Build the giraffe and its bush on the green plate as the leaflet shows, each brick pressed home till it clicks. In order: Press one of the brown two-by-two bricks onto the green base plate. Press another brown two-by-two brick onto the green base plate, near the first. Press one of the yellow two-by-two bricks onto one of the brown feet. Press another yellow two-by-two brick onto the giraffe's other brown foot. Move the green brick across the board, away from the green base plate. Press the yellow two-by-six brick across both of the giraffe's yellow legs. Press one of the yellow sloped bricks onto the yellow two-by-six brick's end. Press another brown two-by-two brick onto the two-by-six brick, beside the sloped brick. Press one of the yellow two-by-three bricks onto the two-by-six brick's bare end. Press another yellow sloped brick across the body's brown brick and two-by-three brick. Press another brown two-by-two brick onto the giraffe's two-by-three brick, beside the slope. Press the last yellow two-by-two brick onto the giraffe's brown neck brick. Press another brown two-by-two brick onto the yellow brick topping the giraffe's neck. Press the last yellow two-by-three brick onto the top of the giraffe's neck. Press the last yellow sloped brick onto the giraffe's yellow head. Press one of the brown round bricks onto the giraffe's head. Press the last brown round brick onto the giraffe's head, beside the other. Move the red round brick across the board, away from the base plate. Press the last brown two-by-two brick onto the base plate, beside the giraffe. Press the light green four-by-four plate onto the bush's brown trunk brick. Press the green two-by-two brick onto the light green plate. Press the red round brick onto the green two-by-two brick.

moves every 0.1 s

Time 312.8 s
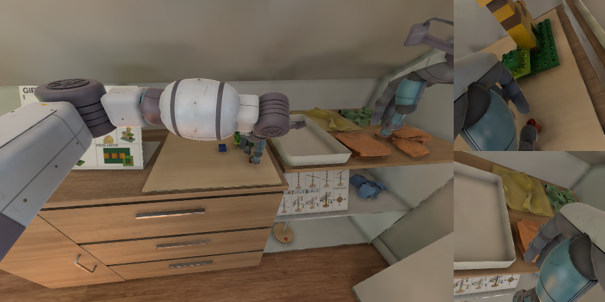C536 R605546339500600500546500589045t522525654i530591655m506591655e662516226 L525593364500600500530500405009t524463633i526421635m508446593e418534337

hold
L500500500
Lt500498500i500502500
Lt500495500i501505500
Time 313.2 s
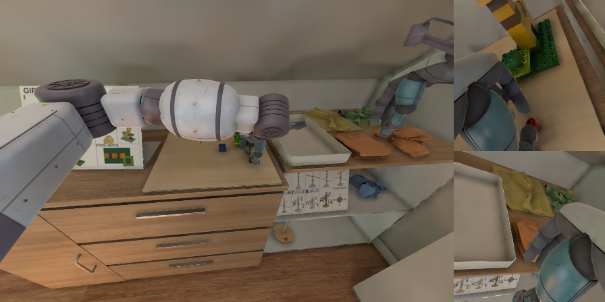C536 R605546339500600500546500589045t522525654i530591655m506591655e662516226 L525593364500600500530500405008t524462633i526421635m508446593e418534338

R500500500
Li501505500
Lt500498500i500505500
Lt500498500i500505500
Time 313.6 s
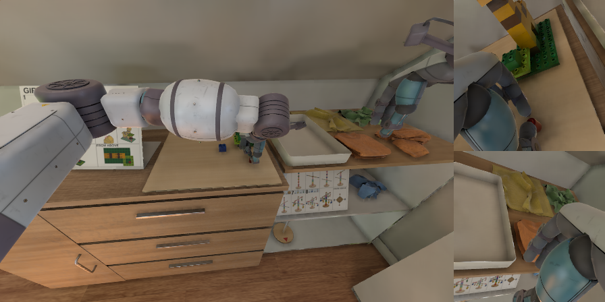C536 R605546339500600500546500589045t522525654i530591655m506591655e662516226 L525593364500600500530500405001t524458633i527427635m508446593e418534338

Lt500497500i500505500
Lt500496500i501505500
Lt500496500i501505500
Lt500499500i500501500
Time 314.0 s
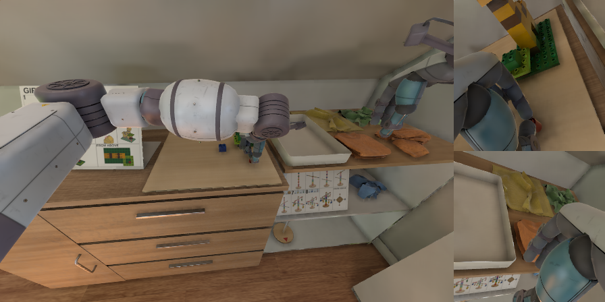C536 R605546339500600500546500589045t522525654i530591655m506591655e662516226 L525593364500600500530500405000t524455634i528432636m508446593e418534338

Lt500499498i500502498m500500499
Lt500496497i500504497m500500496
hold
Li501504498m500500496
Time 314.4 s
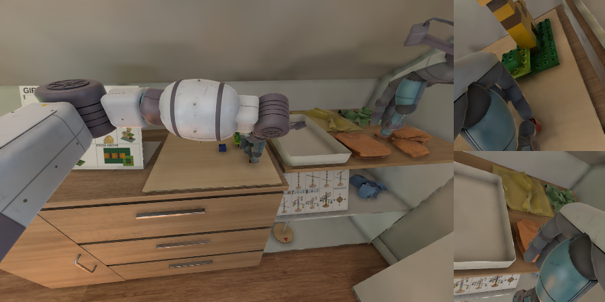C536 R605546339500600500546500589045t522525654i530591655m506591655e662516226 L525593364500600500530500405000t524455633i527432635m509446590e418534338

Lt501495498m500500496
Lm500500496
Lm500500496
hold
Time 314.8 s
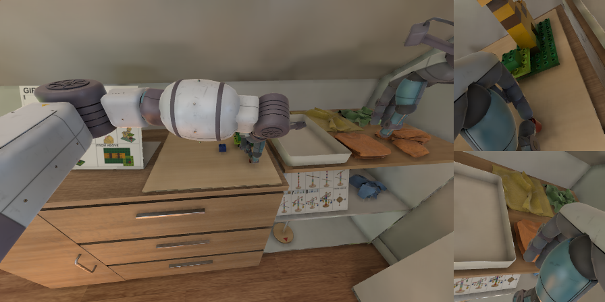C536 R605546339500600500546500589045t522525654i530591655m506591655e662516226 L525593364500600500530500405000t524455633i528432635m509446585e418534338

Lm500500496
L500499500
L500496500m500500496
L500492500
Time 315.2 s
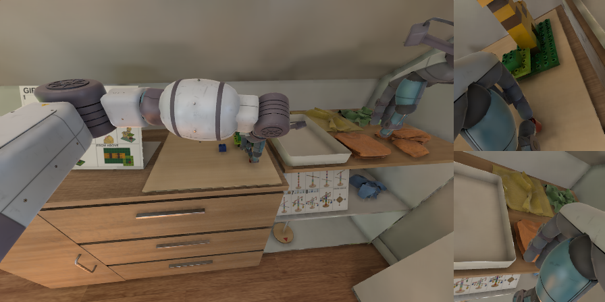C536 R605546339500600500546500589045t522525654i530591655m506591655e662516226 L525592364500600500530500405000t524455633i528432635m509446581e418533337

L500490500m500499498e499490499
L500488500e499489499
L500486500
L500487500
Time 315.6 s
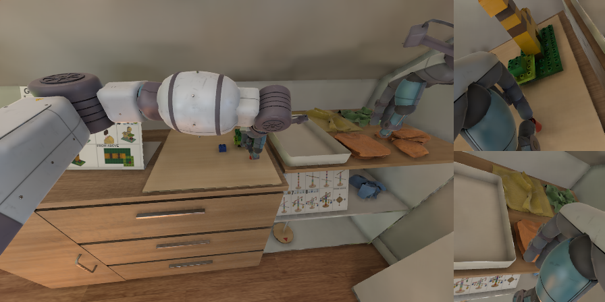C536 R605546339500600500546500589045t522525654i530591655m506591655e662516226 L525588364500600500530500405000t524455633i528432635m509445579e418530337

L500491501
hold
L500500500
hold
L499499502
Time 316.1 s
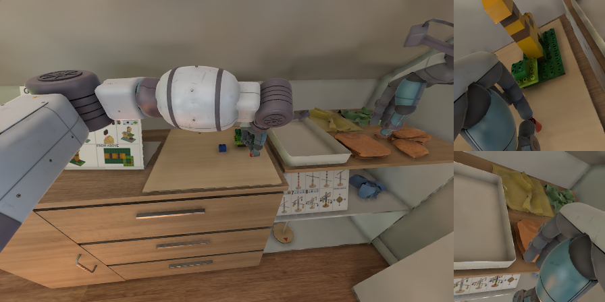C536 R605546339500600500546500589045t522525654i530591655m506591655e662516226 L525585364500600500530500405000t524455633i528432635m509445579e418529337

L494493512500497500500
L488487523499493500500e495491498
L483484532499490499500e496478496
L481484537499489499500e494476495
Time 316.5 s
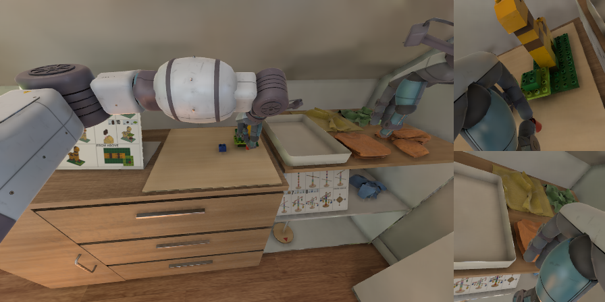C536 R605546339500600500546500589045t522525654i530591655m506591655e662516226 L521581372500600499538499408000t524455633i528432635m509445579e416525336

Re500500500 L482484538499489499500e497485497
L484488537500489500500e502496500
L492498532500492500500e506502502
L502502526500495500500e512500503
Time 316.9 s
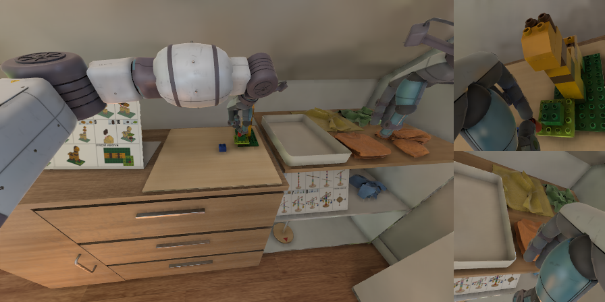C536 R605546339500600500546500589045t522525654i530591655m506591655e662516226 L515576388502600498551497414000t524455633i528432635m509445579e417521336

L504505514
hold
hold
hold
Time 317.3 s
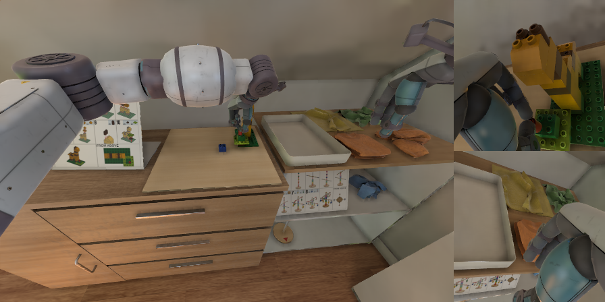C536 R605546339500600500546500589045t522525654i530591655m506591655e662516226 L516577391501600498553497415000t524455633i528432635m509445579e419522337

L500501500501500500500
L500503500
L499505500
L499505500
